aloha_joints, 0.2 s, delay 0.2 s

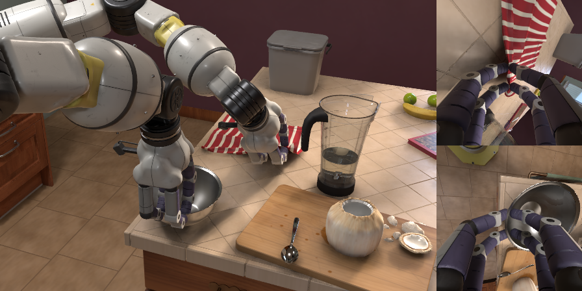R joints 127 12 -124 100 -53 52 173, 642 25 77, 5 20 -98, 26 94 21, 0, tips 30 -10 231, 29 14 232, -29 15 233, -29 -8 231. L joints 107 20 -120 78 -109 91 133, 924 392 59, 34 63 -70, 10 71 69, 0, tips 29 10 236, 29 -14 236, -29 -13 235, -29 13 236. Torso joints 581. Camera 722 -990 816, 2 88 -48, 100 -1 2
[1.874, 0.349, -2.103, 1.358, -1.911, 1.587, 2.314, 0.00, 0.029, 0.010, 0.236, 0.029, -0.014, 0.236, -0.029, -0.013, 0.235, -0.029, 0.013, 0.236, 2.215, 0.211, -2.164, 1.746, -0.927, 0.909, 3.015, 0.00, 0.030, -0.010, 0.231, 0.029, 0.014, 0.232, -0.029, 0.015, 0.233, -0.029, -0.008, 0.231, 0.581]

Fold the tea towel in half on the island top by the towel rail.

[1.876, 0.338, -2.108, 1.388, -1.953, 1.577, 2.363, 0.00, 0.029, -0.003, 0.231, 0.029, 0.005, 0.228, -0.029, 0.004, 0.228, -0.029, -0.004, 0.229, 2.214, 0.212, -2.164, 1.746, -0.927, 0.906, 3.015, 0.00, 0.029, 0.009, 0.221, 0.031, -0.022, 0.212, -0.027, -0.019, 0.215, -0.027, 0.025, 0.212, 0.580]
